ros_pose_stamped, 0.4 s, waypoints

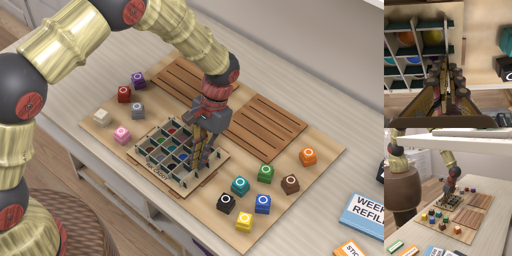R 419 -282 882, -29 19 -94, -54 -84 0, 2. Base. Camera -449 -526 2109, 61 18 -77, 20 -98 -7
pose: {position: {x: 0.4191, y: -0.2821, z: 0.8819}, orientation: {x: -0.944, y: 0.279, z: 0.168, w: 0.049}}
gripper: {position: 0.0022}
base: {forward: 0.0000, left: 0.0000, turn_left: 0.000}

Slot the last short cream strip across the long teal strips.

pose: {position: {x: 0.4188, y: -0.2821, z: 0.8759}, orientation: {x: -0.944, y: 0.279, z: 0.168, w: 0.048}}
gripper: {position: 0.0000}
